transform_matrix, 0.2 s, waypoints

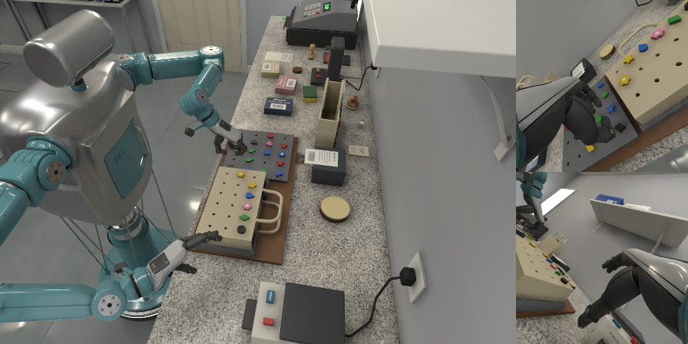R 490 -316 154, 58 52 -63, 45 45 77, 96, tips 15 -12 123, 21 106 124, 4 106 125. L 462 92 101, 0 0 -100, -100 -4 0, 14, tips 17 -27 106, 17 -67 108, 6 -43 74. Base. Camera 688 -697 859, -12 69 -72, 99 17 0
right matrix: -0.682 0.449 0.578 0.490 0.731 0.447 0.515 -0.316 -0.027 0.774 -0.633 0.154; gripper: 0.096; thumb: 0.015 -0.012 0.123; index: 0.021 0.106 0.124; middle: 0.004 0.106 0.125
left matrix: 0.043 -0.999 -0.003 0.462 -0.999 -0.043 0.000 0.092 0.000 0.003 -1.000 0.101; gripper: 0.014; thumb: 0.017 -0.027 0.106; index: 0.017 -0.067 0.108; middle: 0.006 -0.043 0.074
base: 0.000 0.000 0.000

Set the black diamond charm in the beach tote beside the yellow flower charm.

right matrix: -0.682 0.449 0.577 0.490 0.731 0.447 0.515 -0.316 -0.026 0.774 -0.633 0.154
left matrix: 0.173 -0.985 -0.003 0.456 -0.985 -0.173 0.000 0.103 -0.001 0.003 -1.000 0.098; index: 0.018 -0.067 0.107; middle: 0.006 -0.044 0.074
